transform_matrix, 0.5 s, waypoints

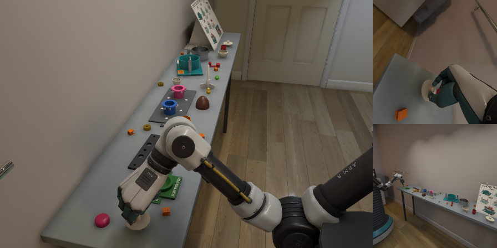R 552 -133 850, 31 -12 -94, 36 93 0, 8, tips 15 31 124, 16 65 125, 6 43 74, -10 40 66, -22 39 60. Base. Camera 341 290 1403, 18 -82 -55, -98 -21 0
matrix: -0.878 0.363 0.313 0.552 0.342 0.932 -0.123 -0.133 -0.336 -0.001 -0.942 0.850; gripper: 0.008; thumb: 0.015 0.031 0.124; index: 0.016 0.065 0.125; middle: 0.006 0.043 0.074; ring: -0.010 0.040 0.066; little: -0.022 0.039 0.060
base: 0.000 0.000 0.000

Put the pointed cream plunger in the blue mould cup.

gripper: 0.000; thumb: 0.015 0.036 0.124; index: 0.016 0.061 0.125; little: -0.021 0.039 0.060
